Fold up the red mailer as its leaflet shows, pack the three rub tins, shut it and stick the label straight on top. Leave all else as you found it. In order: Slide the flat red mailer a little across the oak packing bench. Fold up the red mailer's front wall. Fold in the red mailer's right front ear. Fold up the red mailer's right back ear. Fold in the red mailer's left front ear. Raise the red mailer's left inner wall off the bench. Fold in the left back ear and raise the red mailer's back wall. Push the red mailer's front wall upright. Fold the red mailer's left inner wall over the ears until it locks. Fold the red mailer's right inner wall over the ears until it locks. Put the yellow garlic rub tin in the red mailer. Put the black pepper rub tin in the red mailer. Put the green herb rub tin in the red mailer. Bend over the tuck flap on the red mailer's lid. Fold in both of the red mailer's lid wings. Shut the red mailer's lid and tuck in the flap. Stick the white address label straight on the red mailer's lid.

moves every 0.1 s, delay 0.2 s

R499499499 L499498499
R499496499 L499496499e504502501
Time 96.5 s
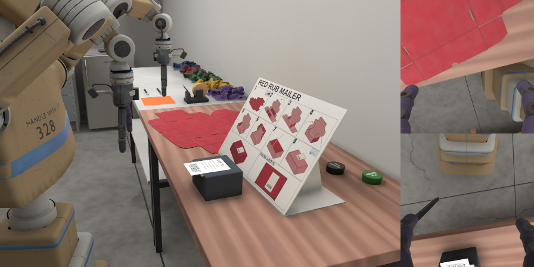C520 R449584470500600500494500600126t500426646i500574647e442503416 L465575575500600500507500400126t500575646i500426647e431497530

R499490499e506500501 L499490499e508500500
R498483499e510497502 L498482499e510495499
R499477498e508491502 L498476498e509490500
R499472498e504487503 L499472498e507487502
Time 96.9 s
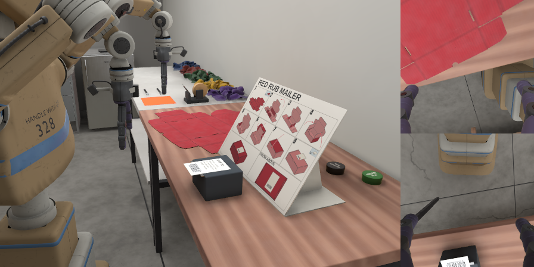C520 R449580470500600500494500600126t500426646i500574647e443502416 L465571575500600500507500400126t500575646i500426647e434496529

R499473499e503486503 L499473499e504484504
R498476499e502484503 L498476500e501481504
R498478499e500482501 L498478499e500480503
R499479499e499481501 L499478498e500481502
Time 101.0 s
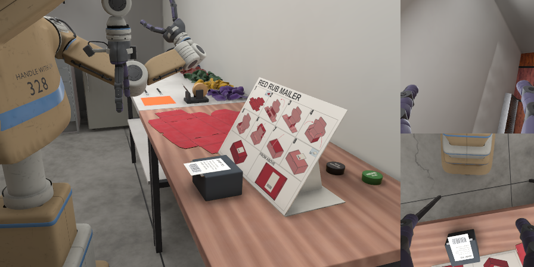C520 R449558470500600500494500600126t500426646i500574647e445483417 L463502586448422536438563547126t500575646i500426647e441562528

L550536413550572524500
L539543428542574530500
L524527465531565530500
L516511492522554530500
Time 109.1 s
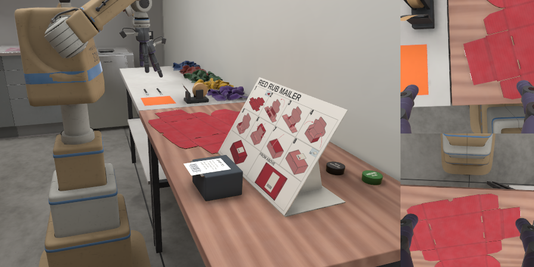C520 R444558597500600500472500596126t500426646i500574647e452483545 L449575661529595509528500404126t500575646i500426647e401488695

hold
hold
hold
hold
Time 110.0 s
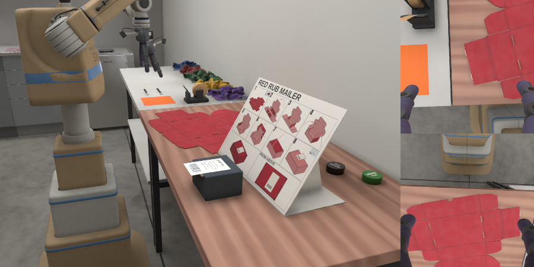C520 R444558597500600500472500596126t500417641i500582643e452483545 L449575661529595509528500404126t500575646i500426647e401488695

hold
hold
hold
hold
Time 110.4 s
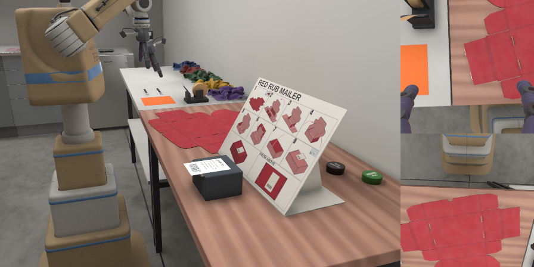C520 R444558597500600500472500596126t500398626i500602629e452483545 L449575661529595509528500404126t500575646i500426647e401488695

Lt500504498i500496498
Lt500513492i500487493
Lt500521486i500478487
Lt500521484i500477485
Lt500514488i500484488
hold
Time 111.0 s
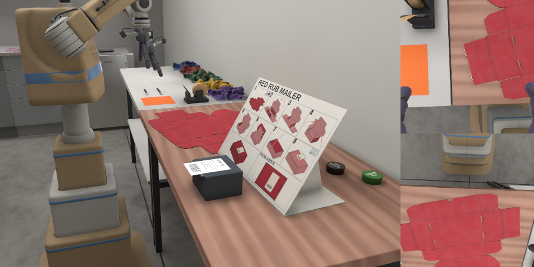C520 R444558597500600500472500596126t500398626i500602629e452483545 L449575661529595509528500404126t500592635i500410638e401488695

Li500496497
hold
R499500498t500505504i500494503 L500499498t500495504i500506504
R501505495502495497500t500512510i500487508e503499495 L506502492t500488510i500514509
R503511492504489494500t500512510i500487509e505496489 L513507485500500499500t500488510
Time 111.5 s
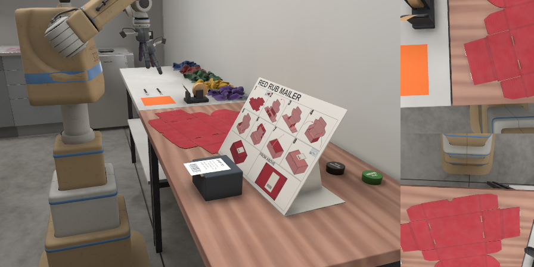C520 R444558597500600500472500596126t500399627i500601629e452483545 L449575661529595509528500404126t500601627i500397629e401488695

R504514490504487493500t500513510i500488509e504495487 L517509481t500488509i500511506
R504516490504487493500t500512509i500487509e504496488 L517509481501500499500t500488508i500511507
R503516491504487493500t500512508i500485508e506499490 L517508481501500498500t500489507i500512508
R503515491504486493500t500512505i500485505 L517509481t500490506i500511507
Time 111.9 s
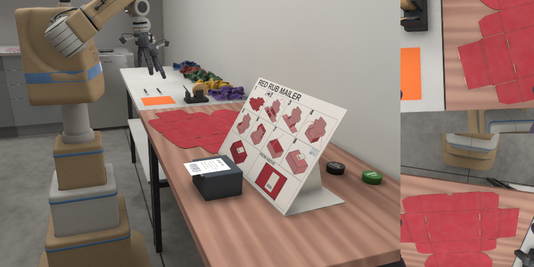C520 R446563595508600505457499590126t500414639i500586640e453481540 L455579655530595509528500404126t500586639i500413638e409490688

R503516490504486493500t500511503i500486503 L517510481t500499500i500505502
R504516490505487493500i500488501 L518509481500500499500t500488504i500521506
R505516490505487493500t500504500i500488500 L518509481500500498500t500500501i500503502
R504516490504487493500t500504500i500489500 L518509480t500500501
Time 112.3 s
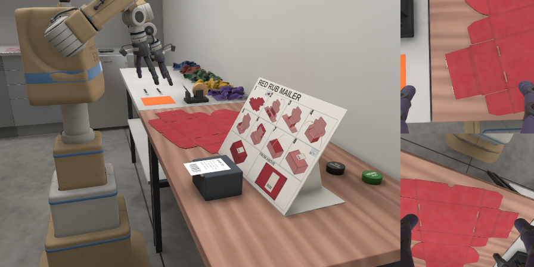C520 R448571592517598514439500580121t500429646i500567647e457483536 L463584647531595510528500404126t500577644i500425645e418493680

R504517490504487493500t500509500i500489500 L518509480500500498500
R504517490504487493500t500510500i500488500 L518509481
R504516490504487493500t500509500i500489500 L518509481501500498500
R504516490505486493500t500508500i500489500 L518510481
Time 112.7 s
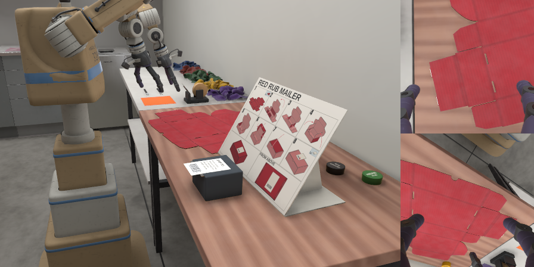C520 R450578588523594524425502566099t500438647i500553647e461488533 L472588639533594510529500404126t500574646i500427647e424498671

R505516490505486492500t500508500i500488500 L517510481
R505517491504487492500t500508500i500488500 L517509482500499498500
R504516491504487493500t500509500i500488500 L517509482
R504516491504487493500t500509500i500488500 L517509482
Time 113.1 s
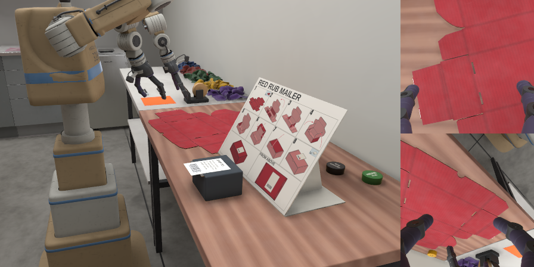C520 R453586584528589535413507549074t500449647i500539647e466495530 L480593631534594511529501404126t500575646i500426647e430503661

R504516491504487493500t500509500i500488500 L516508482500500498500
R503516492505487493500t500509500i500494500 L516508483
R502516492505486493500t500512500i500496500 L516509484
R501516491505486492500t500512500i500498500 L515509484500500498500
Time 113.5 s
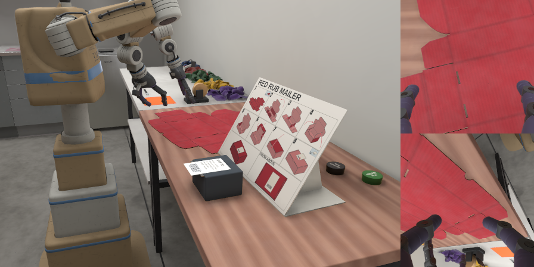C520 R455593581528584546406514532048t500460647i500525647e473508520 L488597624536593511530500404126t500575646i500426647e433508651

R498516492505487492500t500509500 L514509485
R495515493504487492500t500507498i500488497 L512511487
R493514495504486492500t500505500i500499500 L509514490501500498500e502521483
R491512496505486492500t500503500i500502500 L506516493
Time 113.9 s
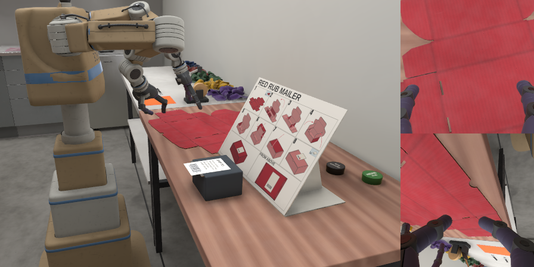C520 R456601578527578557404523514032t500474647i500522647e474529498 L495602617537592511530500405126t500575646i500426647e434514641

R490511496505486492500 L502517497
R489509497505486492500 L500516500500500499500
R487508499505486492500 L498511501
R487507499506486492500
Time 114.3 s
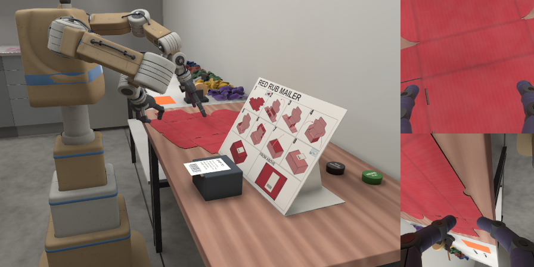C520 R452607575523572565406533497027t500477646i500521646e462549477 L498609614538592512530500405126t500575646i500426647e434521637

R488507500506486493500e483509484 L498499501500500499500e500508503
R488507499505486493500e485504485
R489506499505486492500
R489506499505487492500 L499498501
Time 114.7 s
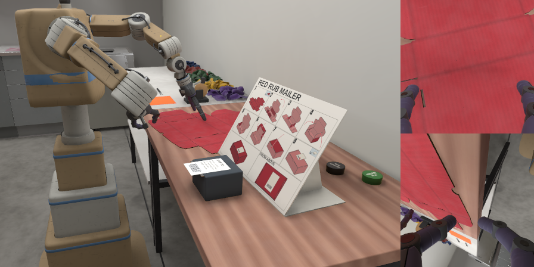C520 R447612574516565574412543480028t500477646i500522646e453554468 L497612614539591512530500405126t500575646i500426647e435524638

R492504499503491495500
hold
hold
hold
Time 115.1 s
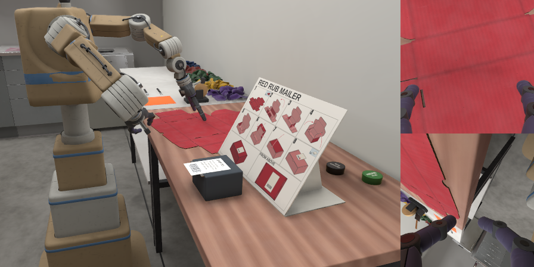C520 R443614574509560579420552470028t500477646i500522646e450555465 L498612614539591512530500405126t500575646i500426647e435523638

hold
hold
R498498501 L498498501
R497498502 L498498503
R497498502
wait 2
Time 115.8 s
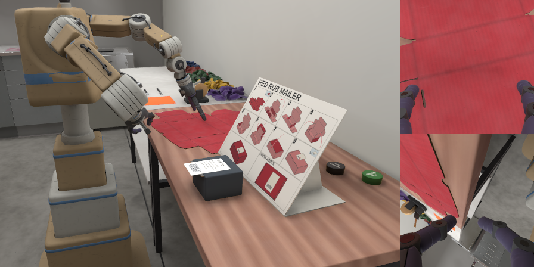C520 R443614574509560579420552470028t500477646i500522646e450556465 L498612615539591512530500405126t500575646i500426647e435523639

L498500501
L498508501
L498517501
L498519501e499521496
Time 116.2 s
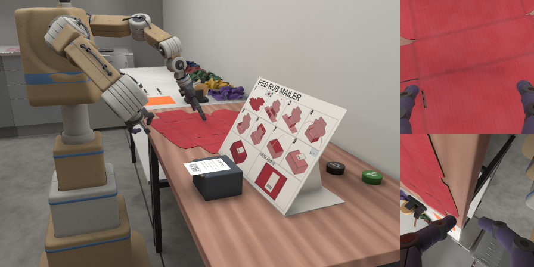C520 R443613574509560579420552470028t500477646i500522646e450556465 L498613615539591512530500405126t500575646i500426647e435524639

L498516500e498520498
L498511501
L498507501
L498505500
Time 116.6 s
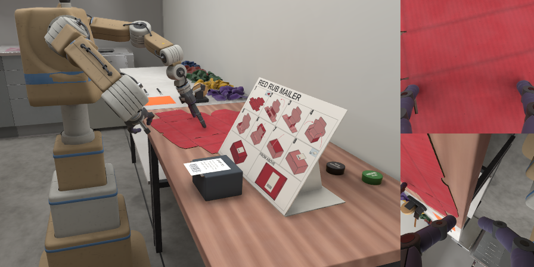C520 R443613574509560579420552470028t500477646i500522646e450556465 L497621615539591512530500405126t500575646i500426647e434531638

L498505501
L495506503499500501500
L492505505499500502500e500507507
L487505507499502504500e500505513
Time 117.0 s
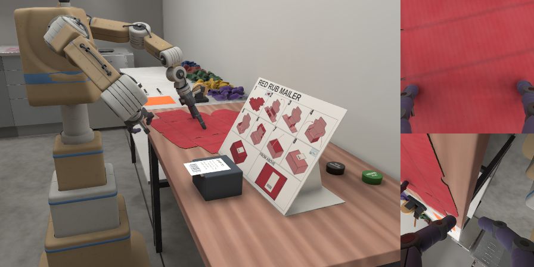C520 R443613574509560579420552470028t500477646i500522646e450556465 L497621615539591512530500404126t500575646i500426647e434532638

L483505507498504506500
L480505505497505507500t500497502
L479505501497507508500t500496502i500499499
L479504498497508509500t500495502
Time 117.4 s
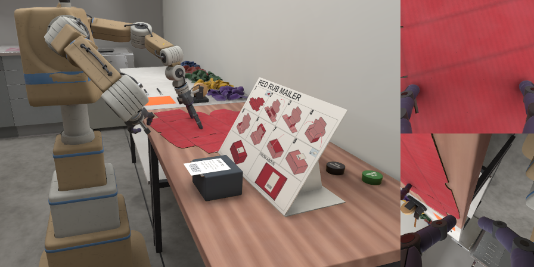C520 R443613574509560579420552470028t500477646i500522646e450556465 L493622616534594509525501403126t500577645i500427647e434531644

L479504496498508509500t500494502
L481504495499507508500t500494502
L483503495499506507500t500494502
L486503496500505506500t500493503i500505502
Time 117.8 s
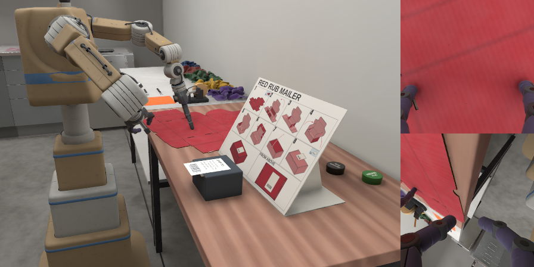C520 R443613574509560579420552470028t500477646i500522646e450556465 L486622615525597503514499401126t500577645i500424645e434530647

L490504498501504504500t500489504i500514505
Lt500484505i500523507
L494504500t500483505i500524507
Lt500484505i500522506
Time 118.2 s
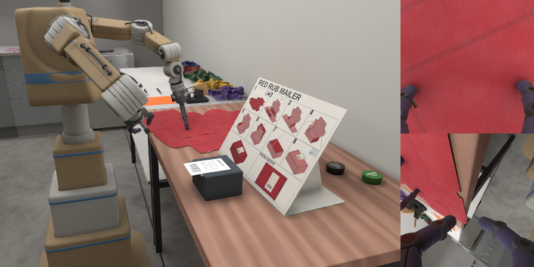C520 R443613574509560579420552470028t500477646i500522646e450556465 L483622614521598501510499401126t500574646i500425646e434530647

Lt500490503i500517505
L495505501t500493502i500513504
L494503506501501502500t500502498i500502501
L493502511501501503500t500519489i500484492
L494506510500500504500t500527481i500471483
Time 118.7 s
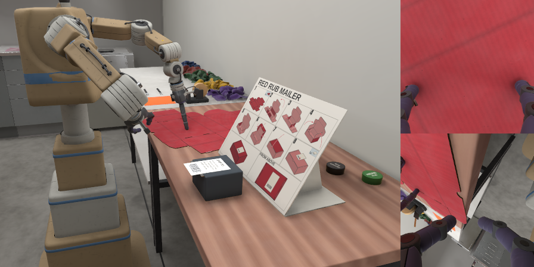C520 R443614574509560579420552470028t500477646i500522646e450556465 L483621614520598501510499400126t500573647i500427647e434529647

L496511506499500505500t500524482i500469480
L498509502t500512489i500478482
L498505501500500502500t500504496i500491491
L498504500i500498498
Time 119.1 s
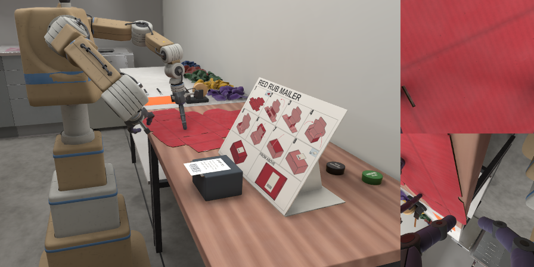C520 R443613574509560579420552470028t500477646i500522646e450556465 L481625617514599501509500400126t500600628i500400631e434532646

L498504500500500501500i500500499
L497503500500501501500
L495502500499503501500
L492502499499505501500i500499499
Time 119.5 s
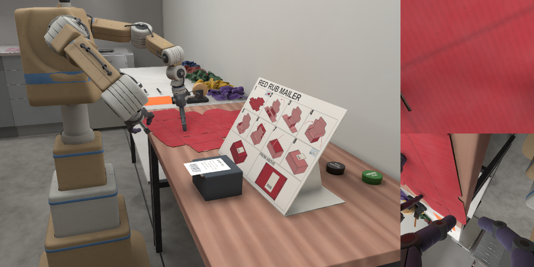C520 R443613574509560579420552470028t500477646i500522646e450556465 L481626617512599502509501400126t500602626i500397628e434532644

L490502499499507502500
L490502499499508502500
L489502499499508502500
L489502499500507502500
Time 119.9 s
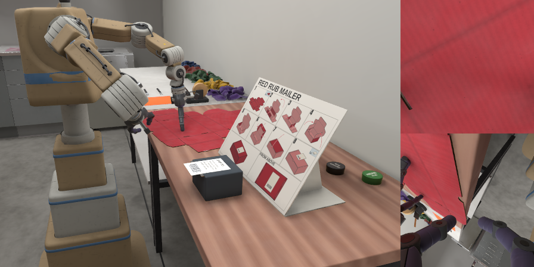C520 R443613574509560579420552470028t500477646i500522646e450556465 L479626616510599501502500400126t500602626i500397628e434532646

L490502498500507502500i500501501
L491502499500506502500
L493502500500504501500i500502502
Lt500499500i500503502
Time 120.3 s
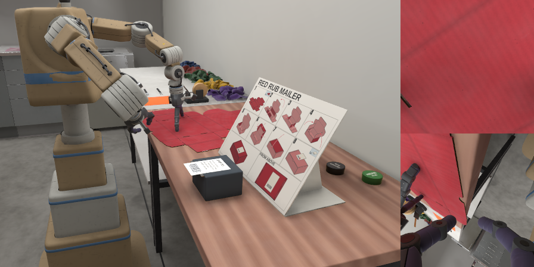C520 R443613574509560579420552470028t500477646i500522646e450556465 L476627616508600500492500400126t500602626i500395627e434531647

Li500504503
Li500505503
Li500504503
R502498501500499499500 Li500504503
R518493501495493495500 L497502500
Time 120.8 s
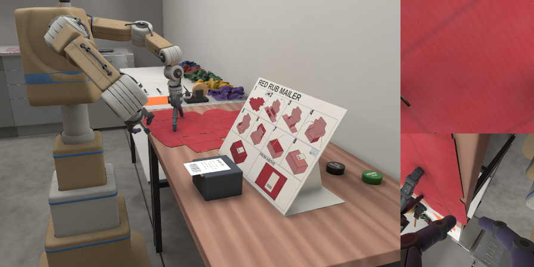C520 R443613574509560579420552470028t500477646i500522646e450556465 L476626616507600500490500401126t500601626i500397628e434531647

R535487500490487491500 Lt500501500i500504503
R545485500487485490500
R548485499487484490500
R548487499487484490500e525464524 Li500504503
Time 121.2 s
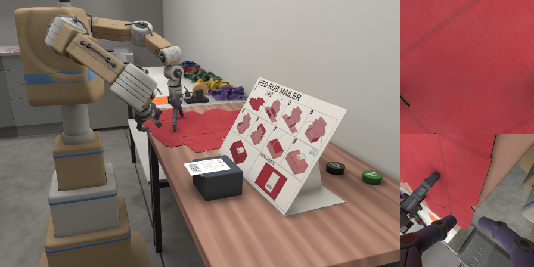C520 R456610574504568573432555452028t500477646i500522646e459545469 L476626616507600500490501401126t500602626i500397628e434531647

R549489499487485489500
R550493498486485489500 Lt500499501
R550497498486484489500
R550499499487484489500
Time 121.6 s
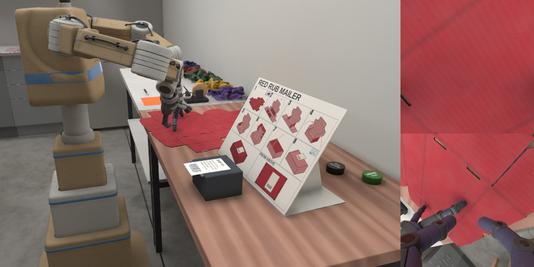C520 R478606572500581559454553428028t500477646i500522646e468532480 L476626616507600500490501401126t500602626i500397628e434531647

R548501499487485489500
R547501499487485489500 L496501499498501500500t500498501i500504503
R545501499487485489500 L496499499496501501500
R544501499487484488500 L497497500495501501500
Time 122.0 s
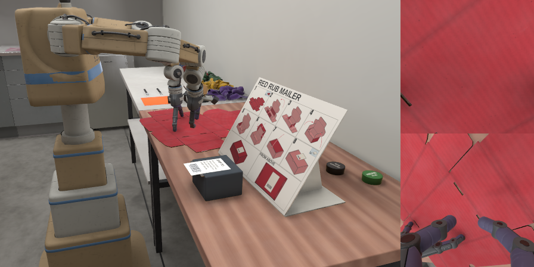C520 R499607571501590543481542411028t500477646i500522646e474524496 L475626616507600500490500401126t500602626i500397628e434531648

R542502498487485488500 L497497500494501500500
R537506499489487490500 L497497499494500500500t500501500
R532512499491490492500 L498496499494500501500
R520520500495494494500
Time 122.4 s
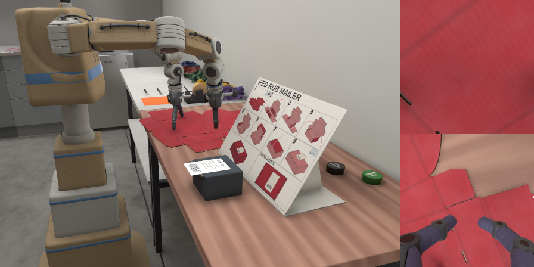C520 R518609570507596527507527404028t500477646i500522646e475521516 L475625616507600494489495401126t500601627i500398628e434530651

R508525500
R500522499 L497500499
R497516499
R496509498
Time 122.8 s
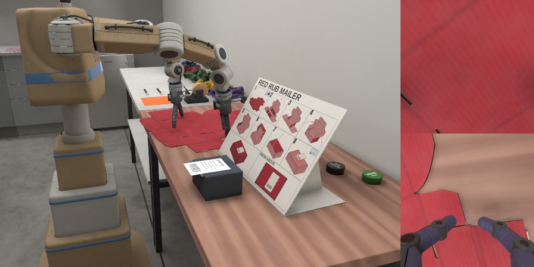C520 R524618570509597523514522403028t500477646i500522646e473528525 L475624616506600492489493401126t500602627i500398628e434530652

R494504498
R491501496500501500500
R488501494
R485500492500503500500i500502501
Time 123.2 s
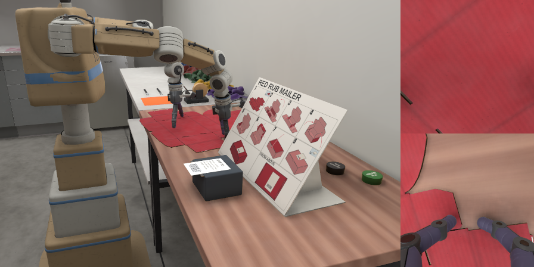C520 R523621569510597523513522403026t500477646i500520646e473529523 L475624616506599492488493401126t500602627i500398628e434530653

R483500492500505500500i500503502
R481500491500506500500i500504502 Li500504503
R480499491500507501500i500505502
R479499491500507501500i500506502
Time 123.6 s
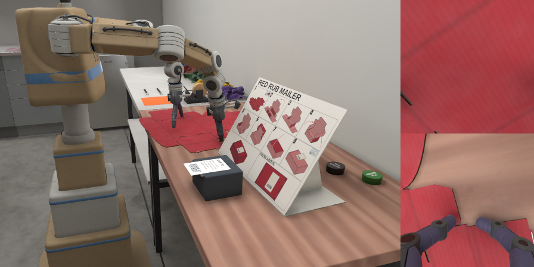C520 R517621566512597523508522403025t500477646i500519646e475527514 L475624616506600492488493401126t500602627i500398629e434530653

R480500492500507500500i500506502
R482500493500506500500i500506502
R485500494500504501500i500506502
R490500496500503501500i500507502
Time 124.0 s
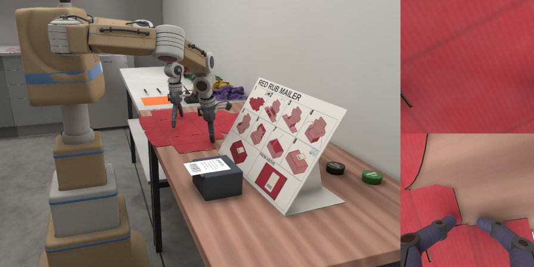C520 R510620563515597522498522402026t500477646i500520646e475527506 L475624615506600492489493401126t500602627i500398629e434530652

R494501498
R495501499 Li500503502
Ri500507502
Ri500508502
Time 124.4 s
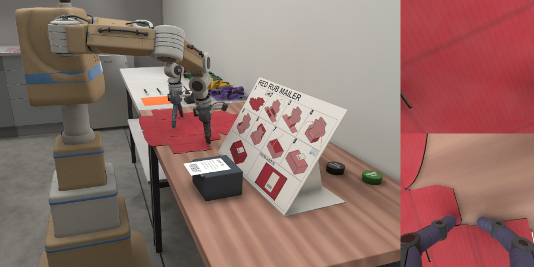C520 R507620562515597521496522403027t500477646i500520646e475527504 L475624615506600492489493401126t500602627i500398629e434530652

hold
R498498500 L498499500t500494505i500509505
R498484501500501501500 L498490500t500488510i500514509
R497470502502502502500i500507501 L498481499t500489509i500513509
R484472504506506504500i500499499 L498482500499497499500t500486510i500512508
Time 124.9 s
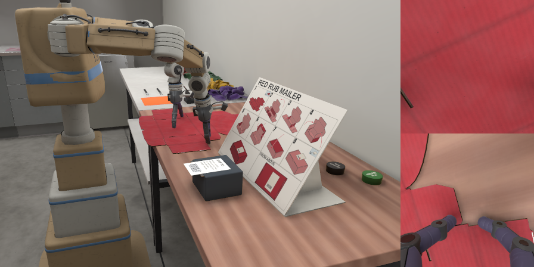C520 R507618562514597521495522403032t500477646i500526648e475525504 L475623615506600492488493401126t500596632i500405633e434529653

R469482507510510507500i500495499 L498488500500495498500t500486509i500513509
R460491508512512509500i500495499e497505477 L498492500501494498500t500487508i500514508
R458497509513512509500 L498493500501493498500t500497501i500507503
R457500509513512509500 L498493500501493498500t500487505i500524507
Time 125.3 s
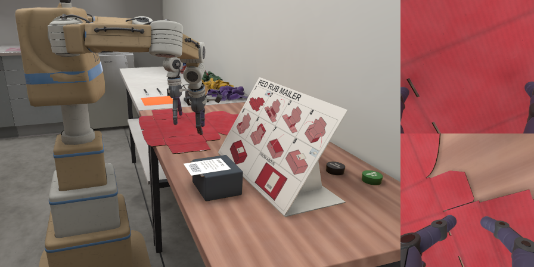C520 R496610564510594532480533408030t500477646i500524647e473523494 L475617615509599493494493400126t500579644i500420644e434526655

R458500509513512509500 L499493501502494498500t500500501i500502501
R457500510513512509500 L499493501502494498500t500501500i500498500
R458500509513512509500 L500494500501494498500t500503499
R458500509513512509500 L501495501501493498500
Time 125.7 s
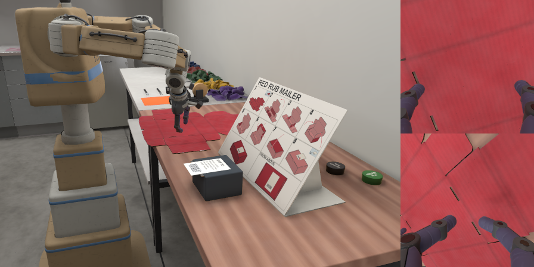C520 R478610569505588548460546421029t500477646i500523647e470530484 L475615615512599496504496400126t500575646i500429647e434524655

R460501508513512509500 L502496501502493498500
R461501508513512509500 L504498501502494498500i500499500
R462501508513511509500e486522485 L504500500502494498500
R464502508513511508500 L503501500502494498500
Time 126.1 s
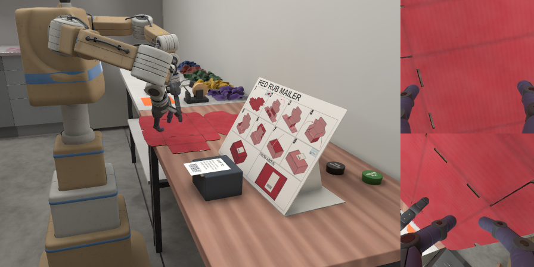C520 R461611573505577563439553440029t500477646i500523647e464540476 L477614615515599500514498401126t500575646i500426647e434524653

R465504507513512508500 L503502501502494498500
R467506506513512509500 L504502501501493498500
R472507504512511508500 L503501501501494498500
R482504503508508505500 L501500501501496499500
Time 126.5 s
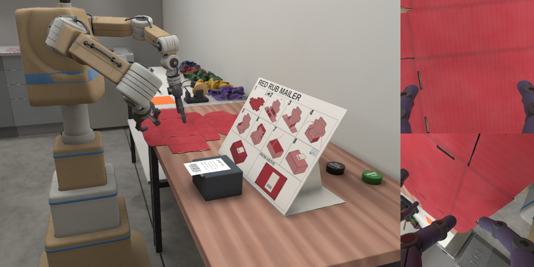C520 R446612576508565575424553462029t500477646i500523647e456552470 L479615615518598504523499403126t500575646i500426647e434525650

hold
hold
hold
hold
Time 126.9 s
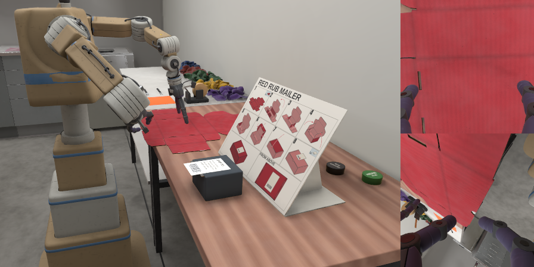C520 R442614577510560579419552471029t500477646i500523647e451558468 L480615616518598505527500404126t500575646i500426647e434526649

hold
L498508500
R499501501 L497517500
R499511501501501499500 L498517501
R498520500502502498500 L498512501
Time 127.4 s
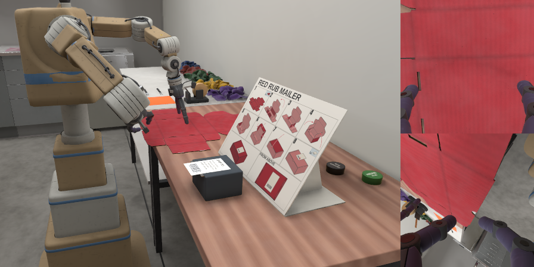C520 R442614577510560579419552471029t500477646i500523647e451558468 L480618615518598505527500404126t500575646i500426647e434528648

R498522500502502498500 L498509501
R500520500502502498500 L498511501t500499501
R510511503 L498511501
R517502506499500499500 Lt500498501
